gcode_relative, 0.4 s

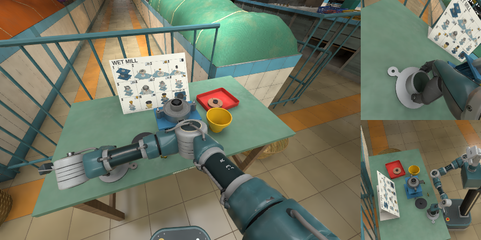R 384 271 39, -1 0 -100, 100 -2 -1, 64, tips 16 8 125, 24 87 125, 6 88 125, -9 40 59, -21 40 53. Base. Head -3 47. Camera 132 -5 568, 67 -4 -74, -6 -100 0

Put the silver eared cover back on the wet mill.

G91 G1 X4.6 Y-5.4 Z50.4 A-0.1 B-0.1 C0.1 S49.1
M100 (ring) -0.4 0.8 -0.9
M100 (little) -0.3 0.8 -0.9
